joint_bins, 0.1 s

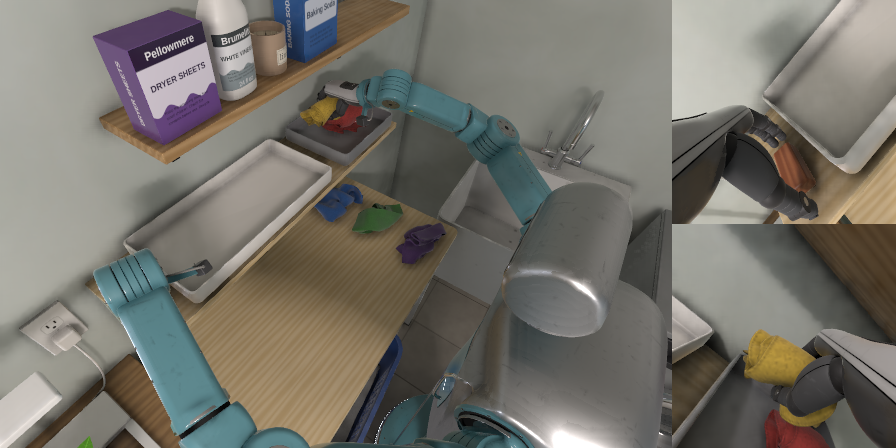R joints 118 37 -82 72 -121 63 -138, 712 -254 1257, 44 -2 -90, 89 -3 44, 2, tips 15 42 122, 16 60 124, 3 59 124. L joints 125 42 -96 58 96 -74 7, 649 340 1194, 0 1 -100, -99 17 0, 83, tips 15 2 125, 21 -96 125, 4 -96 126. Torso joints 282. Base. Camera 205 432 1787, 37 -55 -75, -81 -58 3

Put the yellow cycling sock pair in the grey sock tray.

127 123 127 120 129 129 126 0 128 128 128 128 128 128 128 128 128 128 128 128 128 128 128 128 222 128 128 128 128 128 128 128 128 128 128 128 128 128
